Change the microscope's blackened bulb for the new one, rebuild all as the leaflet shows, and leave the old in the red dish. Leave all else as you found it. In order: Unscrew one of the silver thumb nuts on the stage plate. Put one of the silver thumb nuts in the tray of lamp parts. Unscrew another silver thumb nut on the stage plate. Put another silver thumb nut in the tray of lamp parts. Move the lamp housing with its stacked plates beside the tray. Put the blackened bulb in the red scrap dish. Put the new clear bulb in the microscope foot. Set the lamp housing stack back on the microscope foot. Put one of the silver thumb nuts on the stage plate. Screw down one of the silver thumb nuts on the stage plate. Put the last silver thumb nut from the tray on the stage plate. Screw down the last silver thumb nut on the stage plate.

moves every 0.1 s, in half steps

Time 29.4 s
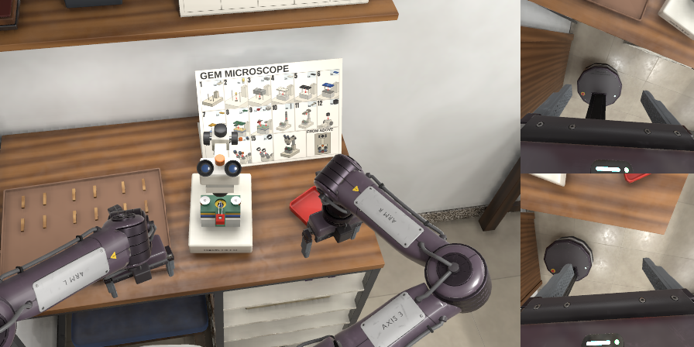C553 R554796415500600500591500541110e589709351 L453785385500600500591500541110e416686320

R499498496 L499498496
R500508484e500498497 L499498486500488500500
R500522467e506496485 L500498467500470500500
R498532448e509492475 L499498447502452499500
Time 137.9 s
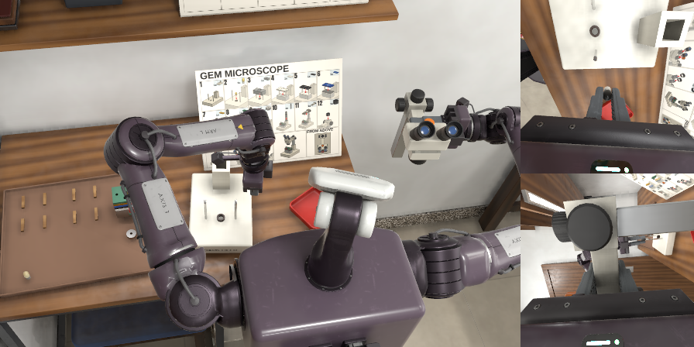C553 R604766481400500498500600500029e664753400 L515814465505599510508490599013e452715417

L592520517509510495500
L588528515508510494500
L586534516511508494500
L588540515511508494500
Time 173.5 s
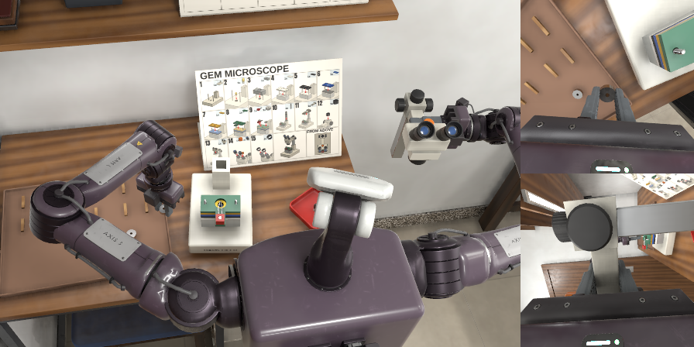C553 R603766481400500498500600500029e664753400 L456823455500600501588500452023e419732393

L558444503499462498500e534446534
L565460502500464500500e535464538
L572472504500464500500e537482544
L579484507499462498500e546480548
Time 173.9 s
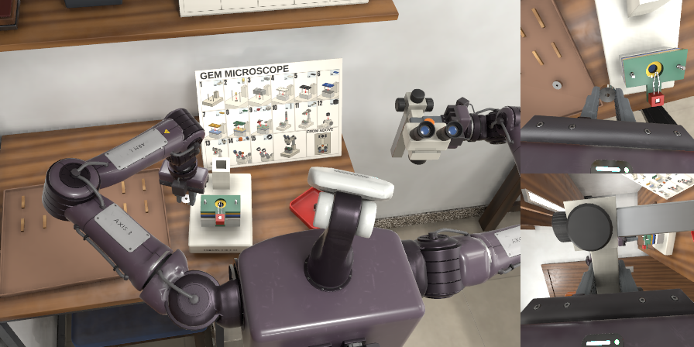C553 R603766481400500498500600500029e664753400 L471815457500600500598500479023e425724399

L582492507499462498500e554480552
L586496506502462499500
L586498506502464499500
L582500504500466500500
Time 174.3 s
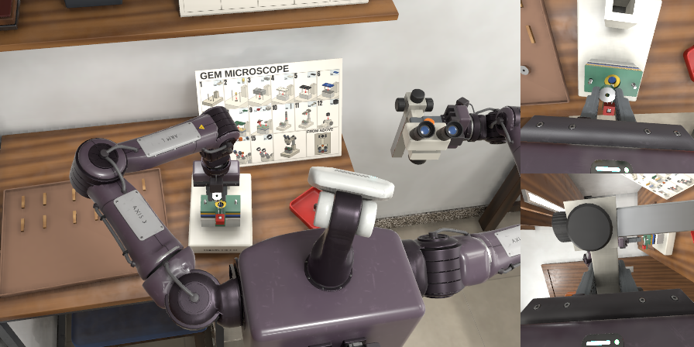C553 R604766481400500498500600500029e664753400 L491814459500600500600500507023e436722410

L567502504502470499500
L550508502502478499500
L527510499502488499500
L510504497
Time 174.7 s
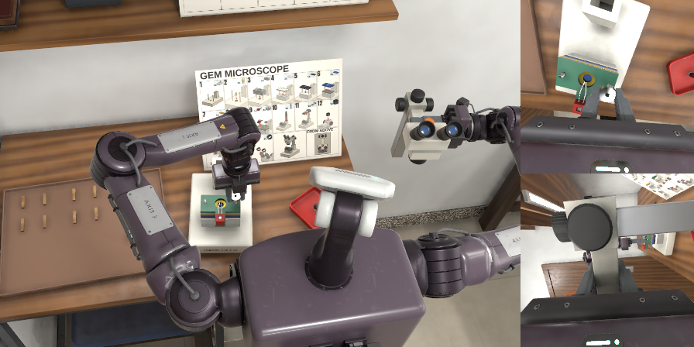C553 R604766481400500498500600500029e664753400 L500816460500600500598500521023e444724416

L499498496
L496498495499500498500
hold
hold
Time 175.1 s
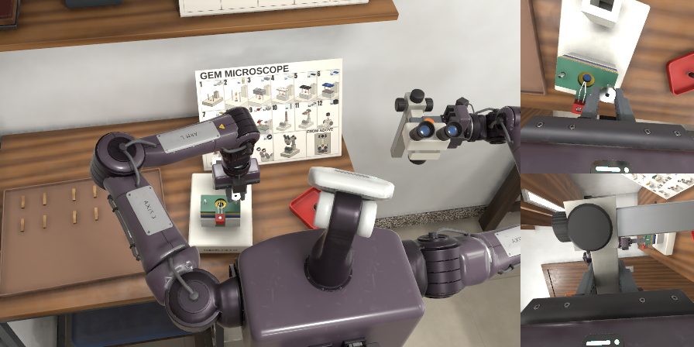C553 R603766481400500498500600500029e664753400 L501816460500600500598500521023e444725416

hold
L498500497
L498504497e512496506
L498506497e509498505
L499506496
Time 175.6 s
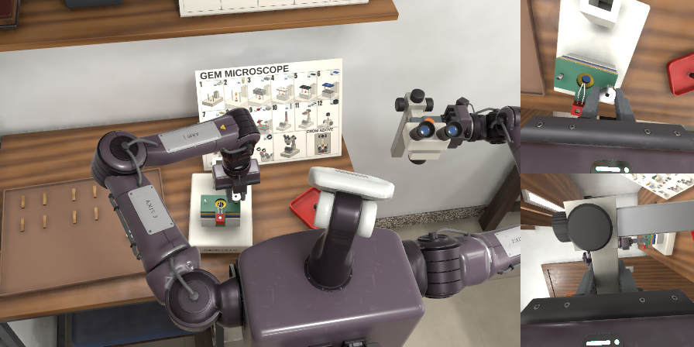C553 R604766481400500498500600500029e664753400 L501817460500600500598500521023e444724417

L498508497
L496510495
L496514495
L496518495
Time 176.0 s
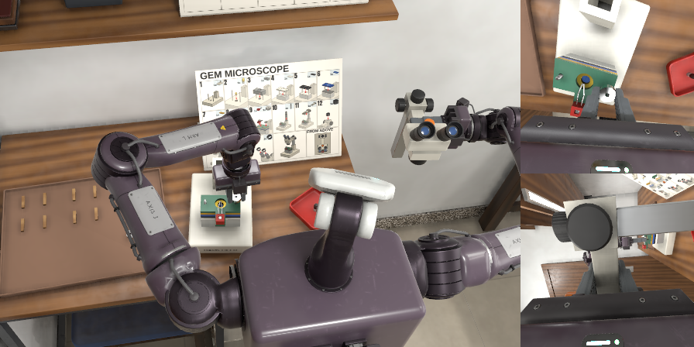C553 R604766480400500498500600500029e664753400 L501818460500600500598500521023e444725417

L498500497500500500500
R493494495
hold
hold
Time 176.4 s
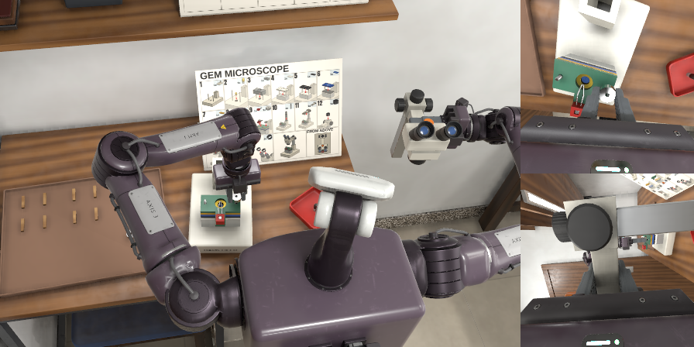C553 R603767481400500498500600500029e664753400 L501818461500600500598500521023e445725417

hold
hold
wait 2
L497502492
hold
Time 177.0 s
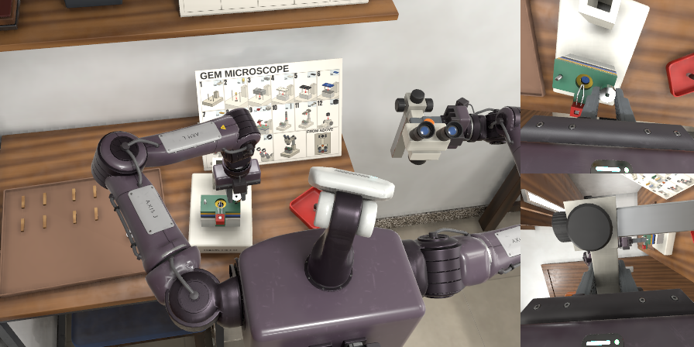C553 R604767481400500498500600500029e664753400 L501818461500600501598500521023e444725417

L497504492
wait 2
L495504494
hold
L496506495
L499506496
L498504494
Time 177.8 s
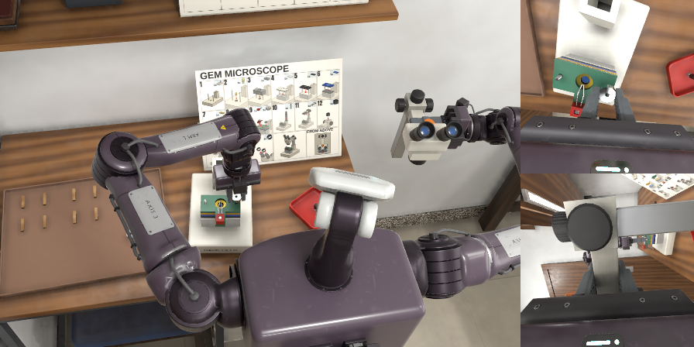C553 R604766481400500498500600500029e664753400 L501818461500600500598500521023e445725417

hold
L498504491
R495490491
L495504491
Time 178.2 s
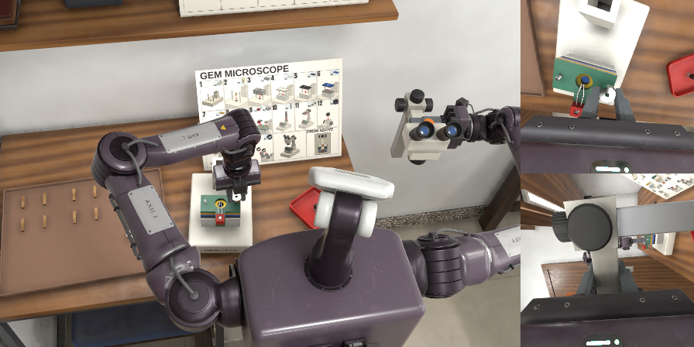C553 R603766481400500498500600500029e664753400 L501818461500600501598500521023e444725417

hold
L494504492
L492504493
L492504496
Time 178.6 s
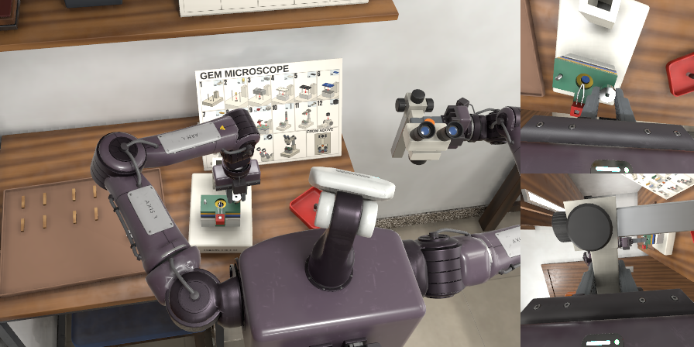C553 R604766481400500498500600500029e664753399 L501818460501600501598499521023e444725416

L493506498
hold
L493504501
L494504502
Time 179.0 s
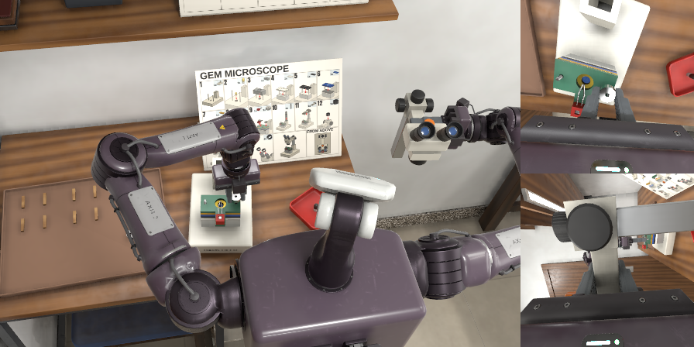C553 R604766480400500498500600500029e664753400 L500818461501600500598499521023e444725417

L498506501
L500504500
L503504498
L505504496
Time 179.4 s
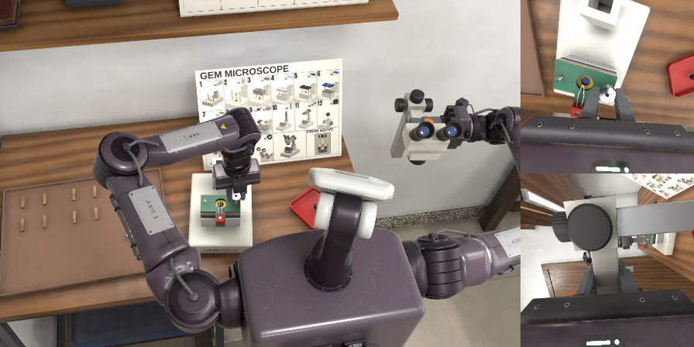C553 R603766481400500498500600500029e664753400 L501818461500600500598500521023e445725417

L506504495
L504504492
L501504489
L500502487
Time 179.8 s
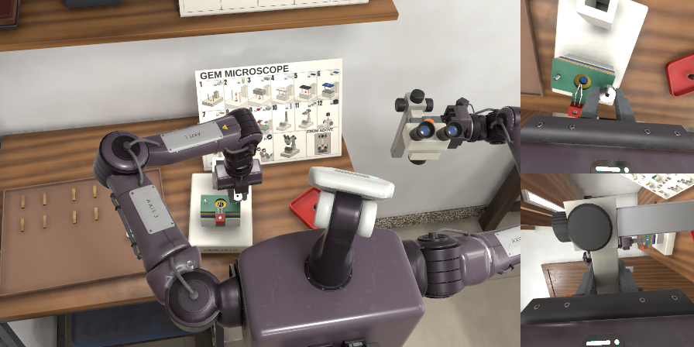C553 R604766481400500498500600500029e664753400 L502818461500600501598500521023e445725417

L496504488
L493504488
L490504490
L489504493
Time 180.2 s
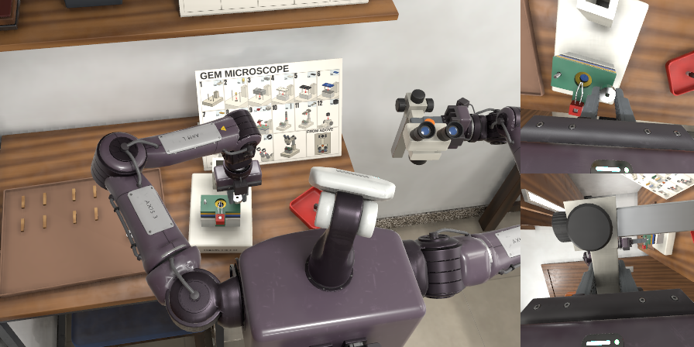C553 R604766481400500498500600500029e664753399 L501818460501600501598499521023e444725417

L488504494
L489504496
L489504499
L492502496
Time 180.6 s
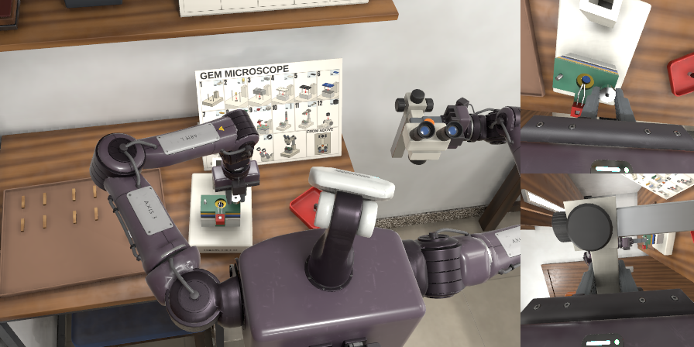C553 R604766481400500498500600500029e664753400 L500819460501600500598499521023e443726416

L495500494
L495502494
L496502495
L496502495
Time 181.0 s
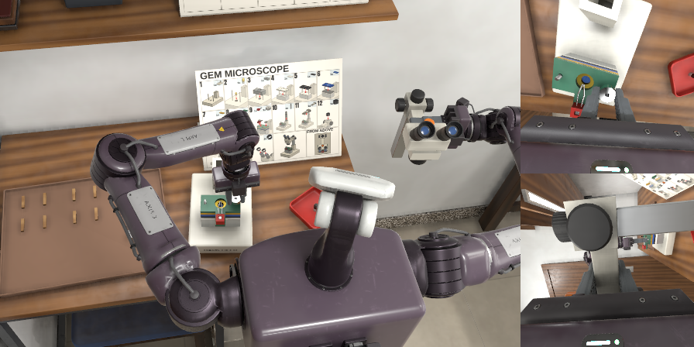C553 R604766481400500498500600500029e664753400 L500819460501600500598499521023e443726417

L496502495
L496502495
L498502494500500497500
L498504494
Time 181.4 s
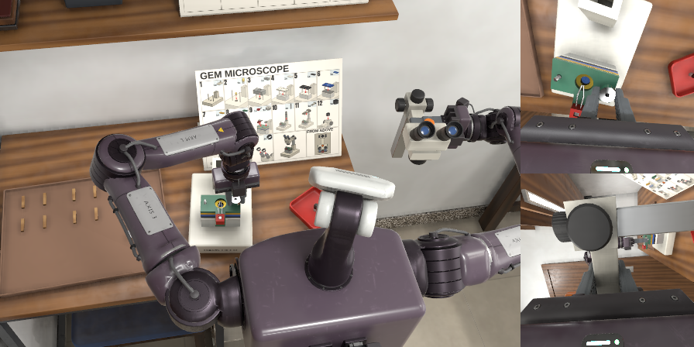C553 R604766481400500498500600500029e664753400 L501820460501600500598499521023e443726416

L499504496
L496504495
L496504495
L496506495
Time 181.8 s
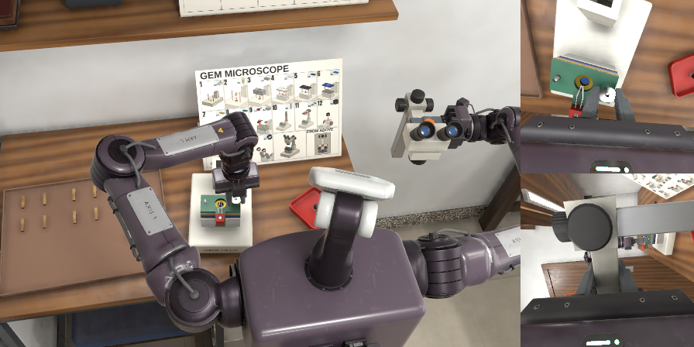C553 R604766481400500498500600500029e664753399 L501820460502600501598498521023e443727417

L498508497
hold
hold
L498506494
hold
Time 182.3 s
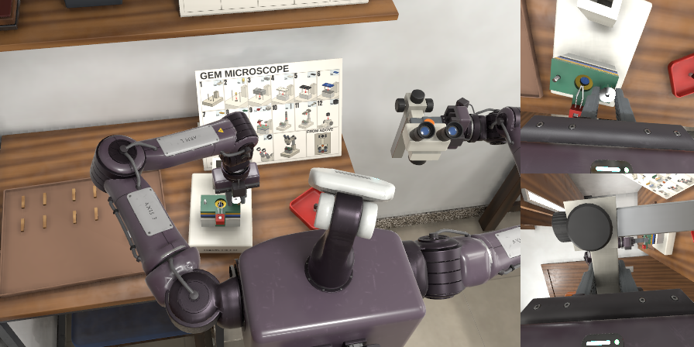C553 R604766481400500498500600500029e664753400 L501820460501600501598498521023e443727417

R494492492 L498498497
hold
hold
hold
hold
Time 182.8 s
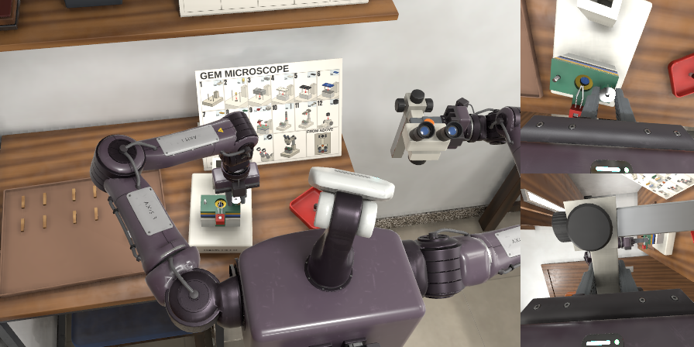C553 R603766481400500498500600500029e664753400 L501820460502600500598498521023e443727417

L498498497502510499500
L498498497502526499500
L498498497503564500500
L498498497503598500500e515478503
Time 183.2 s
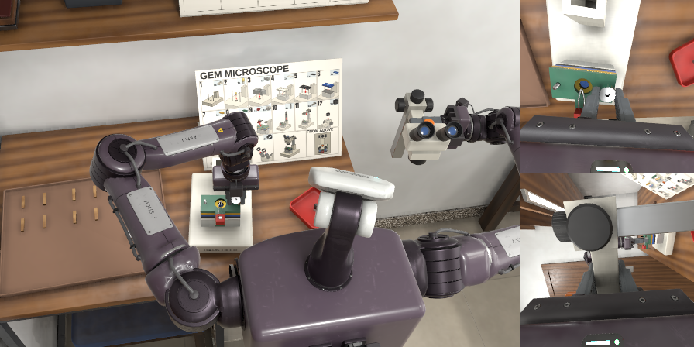C553 R603766481400500498500600500029e664753400 L501820460501600500600499496023e444726417

L498498497503612500500
L499498498503616500500
L500498497503618500500e520474502
L500498497504618499500
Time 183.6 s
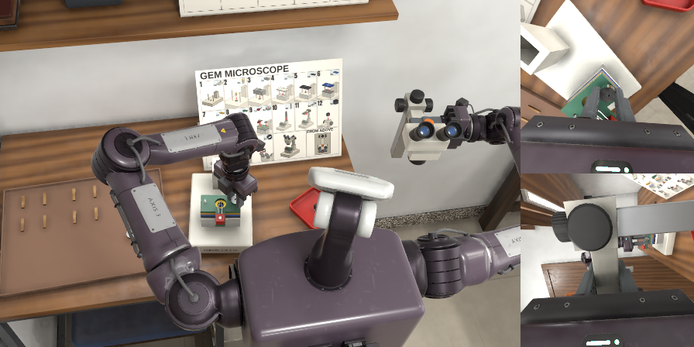C553 R603766481400500498500600500029e664753400 L500820460501600500561499421023e446720416

L500498497504618499500e521472501
L499498496504616499500
L501498494506618501500
L501498494504618502500
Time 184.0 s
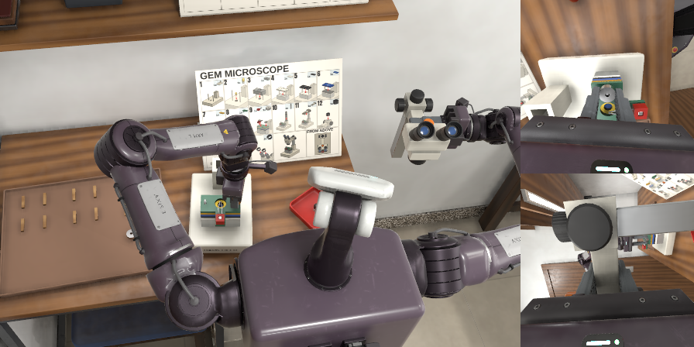C553 R603767481400500498500600500029e664753399 L500821460501600500476501403023e449714416

L501498494503616500500e512492503
L501498494503616500500e501506504
L499498493504618499500e501508504
L499498493504618499500e504502502
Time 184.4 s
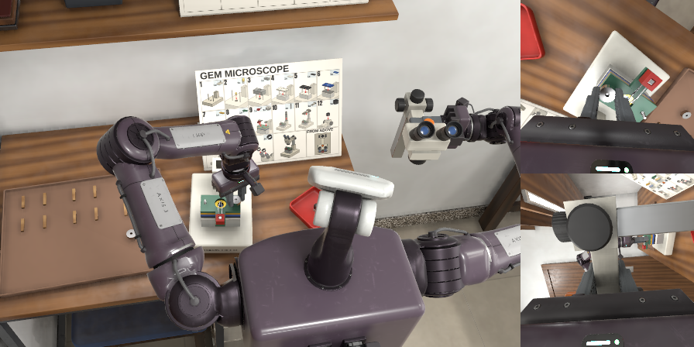C553 R604766481400500498500600500029e664753399 L500821461501600500410501457023e450713416

L499498493503618500500e504506505
L499498493502618499500
L498498491502616499500e504504505
L498498491503616500500e504506505
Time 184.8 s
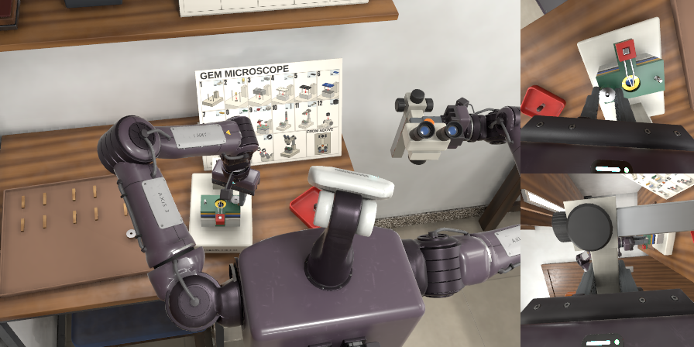C553 R604766481400500498500600500029e664753399 L501821461501600501410501544023e451712416

L497498492503616500500e505504503
L497498492503618500500e507506505
L497498492503618500500e509502505
L497498492503616500500e507504505
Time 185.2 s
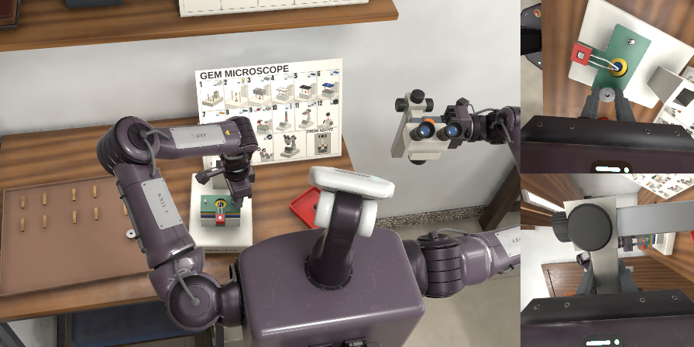C553 R604766481400500498500600500029e664753399 L501821460502600500478500598023e451712415

L495498494504616502500e507502505
L496498495504616502500e508504507
L496498495504616502500
L496498495503610500500
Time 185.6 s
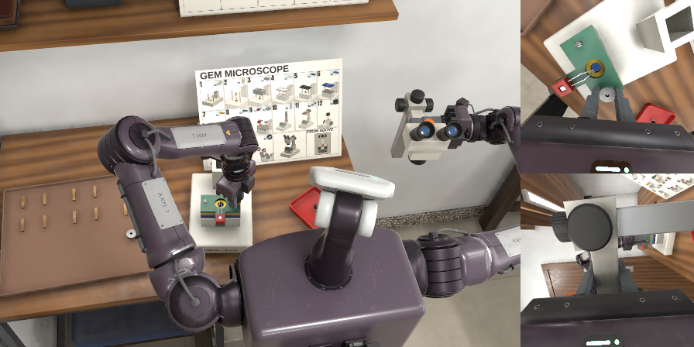C553 R604766481400500498500600500029e664753399 L501821460502600500562499578023e451711415

L496498495503568500500
L496498495503522500500
hold
hold
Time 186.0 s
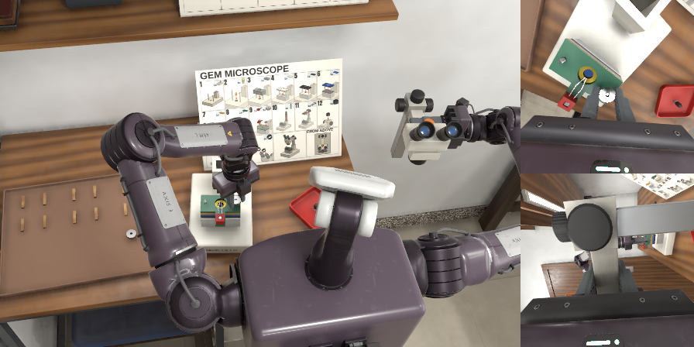C553 R604767481400500498500600500029e664753399 L501821460501600500583499556023e453709415

L498498497502490499514
L498498497502474499510
L498498497500438500500
L496498495499402498500
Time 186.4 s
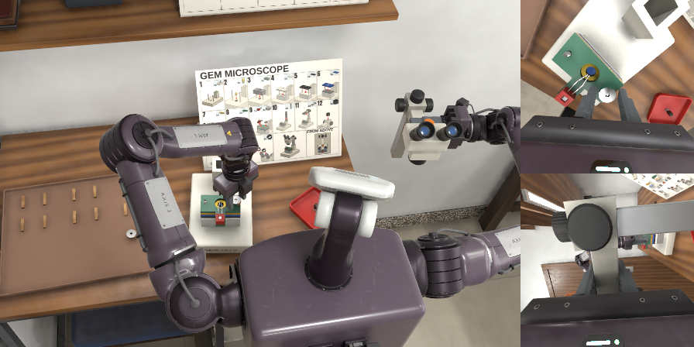C553 R603766481400500498500600500029e664753399 L501821460501600500566499575037e452711415

L496500495499386498500
L498500497499382498500
L499498496499382498500
L498498497500384500500
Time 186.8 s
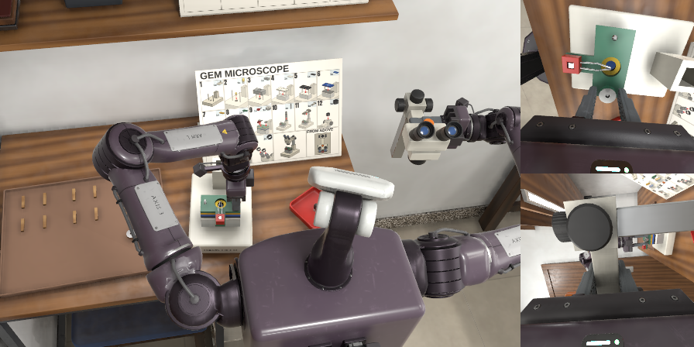C553 R603766481400500498500600500029e664753400 L501821460502600500484500599033e447718416

L496498495500384500500e495526507
L498498494499382498500
L498498494499382498500
L498498497497384500500
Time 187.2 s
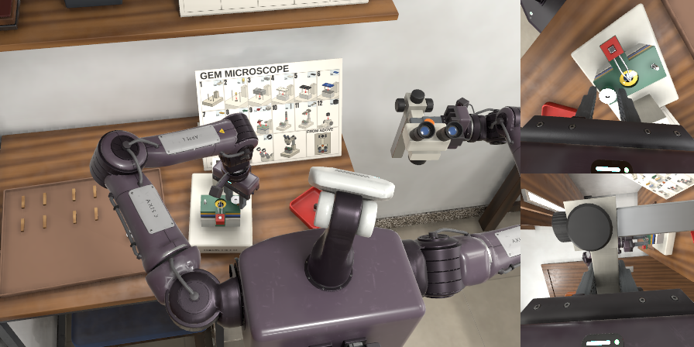C553 R604766481400500498500600500029e664753399 L501821460502600501413501550033e444724416

L498498497497384500500e505512506
L498498497499382498500e508498504
L499498496500384500500e509498505
L498498494499384498500e507502505
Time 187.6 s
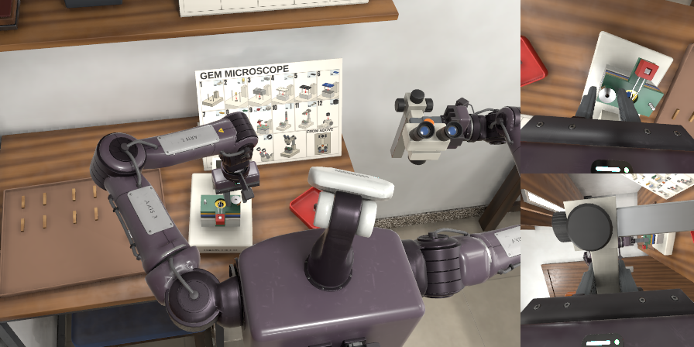C553 R603766481400500498500600500029e664753399 L501821460501600501407502464033e444726417

L498498494499382498500e504508505
L496498495499382498500e509500505
L498498497497384500500e509500505
L498498497497384500500e509498505
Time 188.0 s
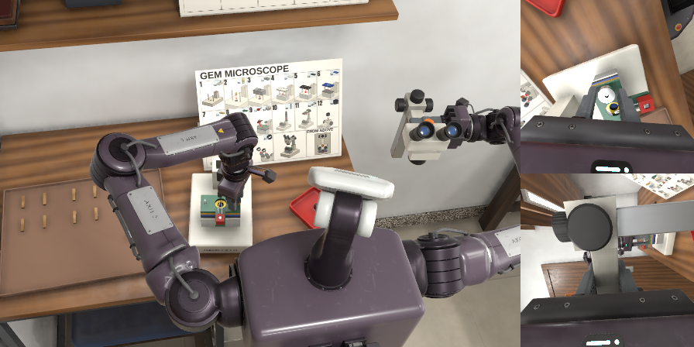C553 R603766481400500498500600500029e664753399 L501821460502600501460501409033e444726417

L499498496499382498500
L498498497499384498500e505500503
L495500494499384498500e508498504
L496496495497382500500e509498505
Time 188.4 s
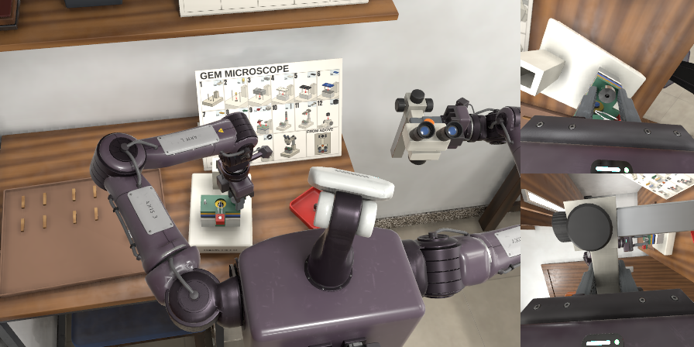C553 R604766481400500498500600500029e664753399 L501821460502600501555500417033e444726417

L499498496497382500500e508504507
L498498497499384498500e507504505
L496498495499384498500e505502503
L496498495499392498500
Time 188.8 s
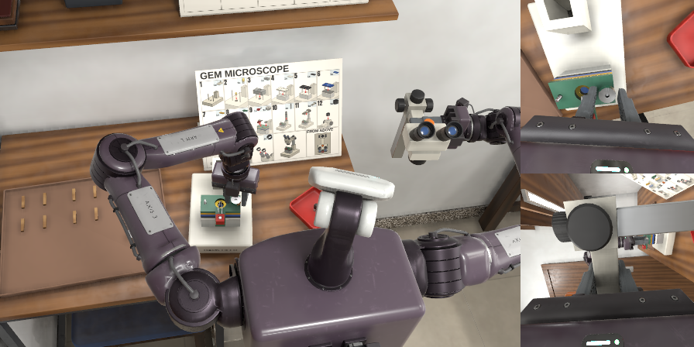C553 R604767481400500498500600500029e664753399 L501821460502600500598499480033e444726417

L498498494500432500500
L498498494500476500500
hold
L498498497
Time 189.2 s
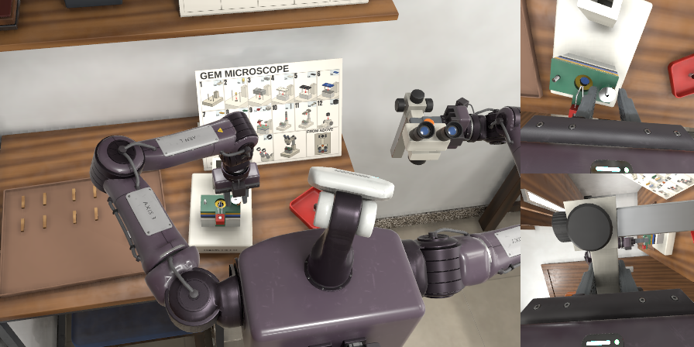C553 R603766481400500498500600500029e664753399 L501821460501600501598498521033e443728417

L498498497500502500467
L498498497500510500500
L496498495502526499500e511492504
L498498494502564499500
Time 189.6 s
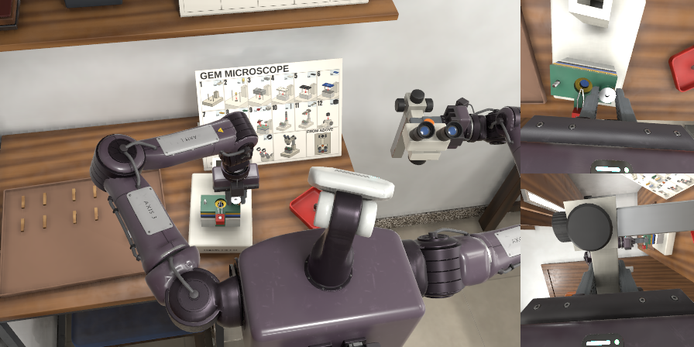C553 R603767481400500498500600500029e664753399 L501821460502600501599498512025e443727417

L498498494503598500500
L498498494503614500500e518474504
L499498496503618500500
L499498496503618500500
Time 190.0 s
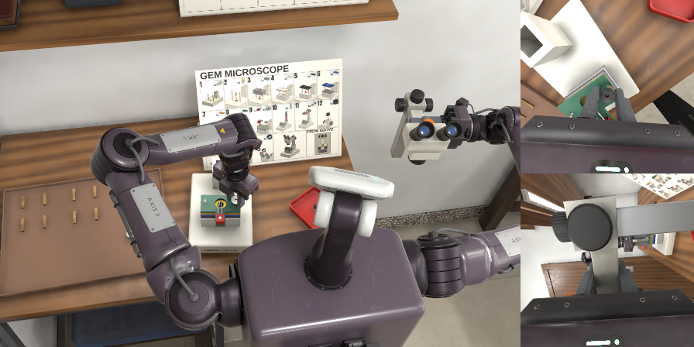C553 R603766481400500498500600500029e664753399 L501821460502600500569499428024e445722416

L499498496503616500500e522474503
L498498494503616500500
L498498494504618502500
L498498494504618502500e527472502
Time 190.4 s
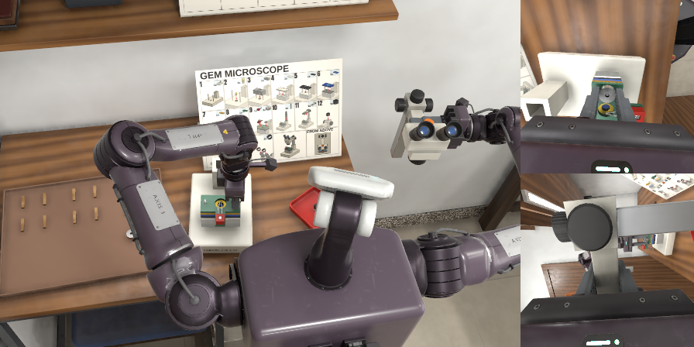C553 R603767481400500498500600500029e664753399 L501821460502600500487500401024e448716416

L498498494503616500500e522480503
L498498494503616500500e514492504
L498498494504618499500e507504505
L498498494504618499500e501508504
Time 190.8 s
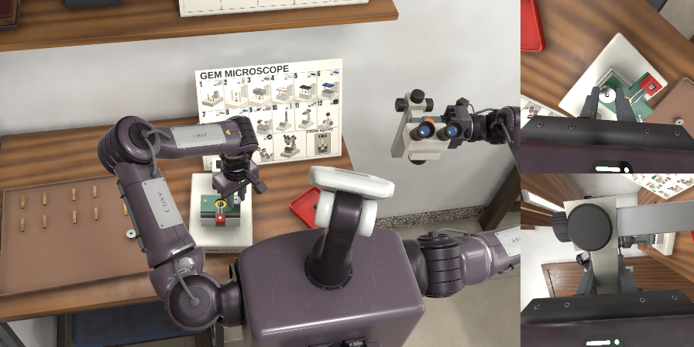C553 R604767481400500498500600500029e664753399 L501821460501600500414501448024e451712416

L498498494504616499500e504506505
L498498494503616500500e501508504
L498498494503616500500
L498498494502616499500e504504505
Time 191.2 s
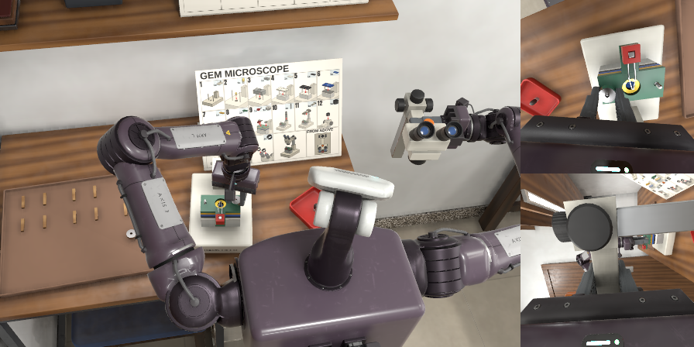C553 R603767481400500498500600500029e664753399 L501821460501600501403501523024e451712416

L498498494502618499500e504506505
L498498494503618500500e505504503
L498500494503616500500e504506505
L498498494503616500500e507502505
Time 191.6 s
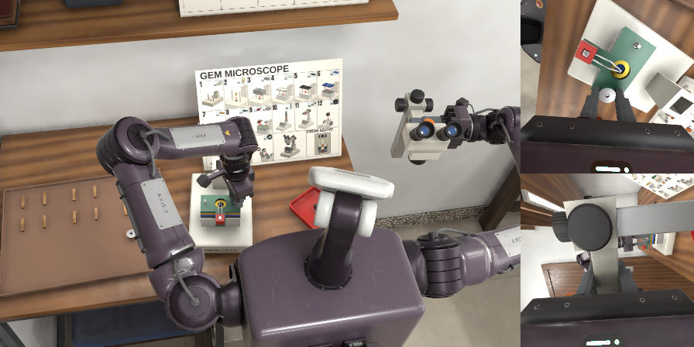C553 R603766481400500498500600500029e664753399 L501821460502600501467500594024e450713415

L498498494503618500500e507504505
L498498494503618500500e509502505
L498498494503616500500e508504507
L498498494503616500500
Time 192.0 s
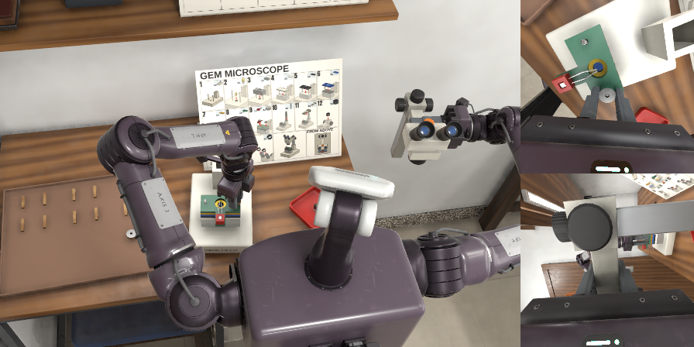C553 R604766481400500498500600500029e664753399 L501821460502600500553499585024e451712415

L498498494503610500500
L498498494503568500500
hold
L498498494502504499500
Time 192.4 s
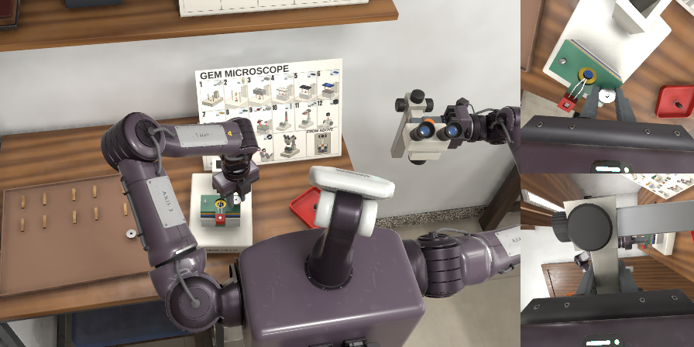C553 R604767481400500498500600500029e664753399 L501821460501600500583499556024e453709415

hold
hold
L498498494502488499515
L498498494502472499509
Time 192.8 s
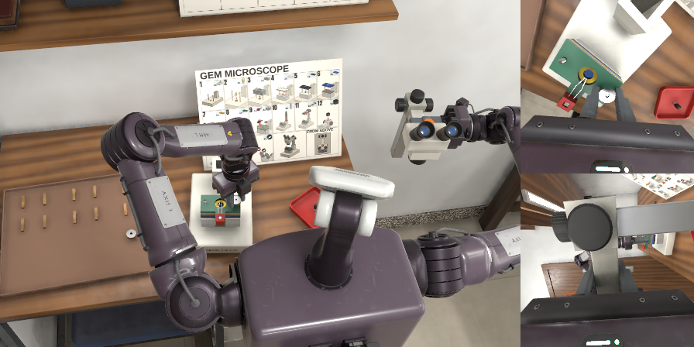C553 R604767481400500498500600500029e664753399 L501821460501600501580499560024e453709415

L498498494499434498500
L499498496499400498500
L498498497499384498500
L496500498499382498500
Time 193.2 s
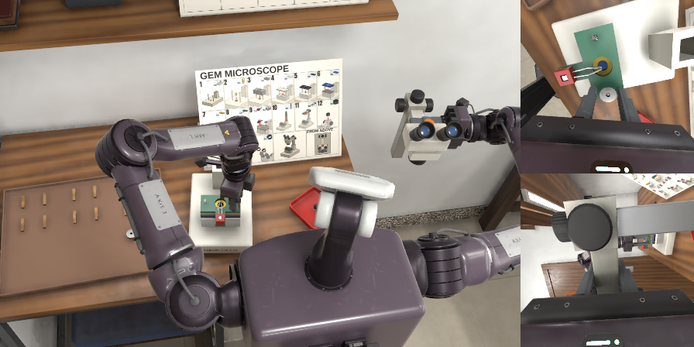C553 R603766481400500498500600500029e664753399 L501821460502600500518500598033e449715416

L496500498500382500500
L498498497500384500500
L498498494499384498500
L498498494499384498500e497524505
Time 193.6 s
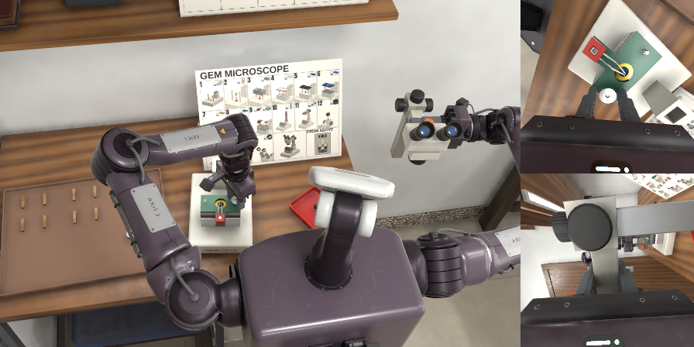C553 R604766481400500498500600500029e664753399 L501821460502600500434501575033e445722416

L498498497499384498500
L498498497499384498500
L498498497497382500500e503518508
L496498495497382500500e511502507
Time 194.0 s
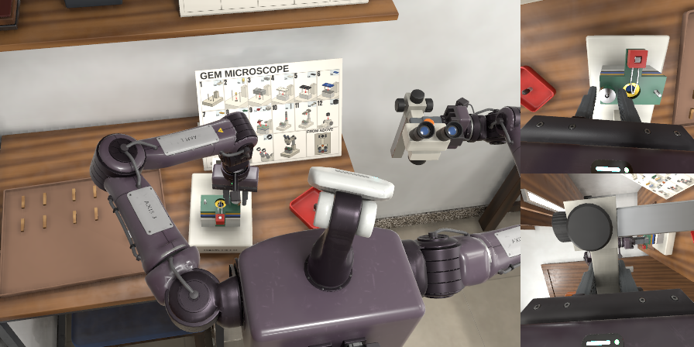C553 R603766481400500498500600500029e664753399 L501821460502600500400502496033e444726417

L499498496500384500500e508494504
L499498496500384500500e509498505
L498498494499384498500
L498498494499384498500e507502505
